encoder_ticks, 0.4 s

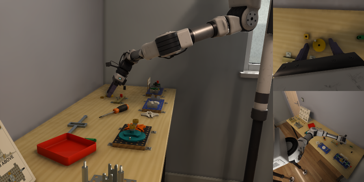R joints -51 73 103 89 138 72 -85, 856 105 18, 41 29 -87, 58 -82 0, 67. Torso joints 621. Base. Camera 108 1233 350, 45 -87 -23, -89 -46 3
1465,2879,3223,3056,3618,2868,1082,67,621,0,0,2048

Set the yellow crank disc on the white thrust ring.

1468,2877,3224,3050,3617,2867,1085,27,621,0,0,2048
